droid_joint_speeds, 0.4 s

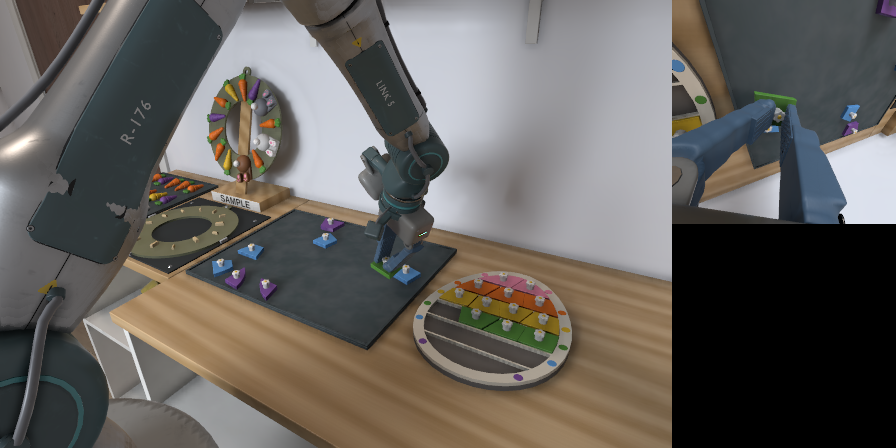R joints -34 37 105 41 34 -20, 460 404 76, -7 40 -91, -34 85 40, 13. Torso joints 150. Base. Camera 226 -283 496, 19 88 -43, 97 -24 -7

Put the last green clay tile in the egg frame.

[0.44, 0.15, -0.23, -0.13, 0.43, -0.87, 0.91, 0.000, 0.000, 0.000, 0.000]
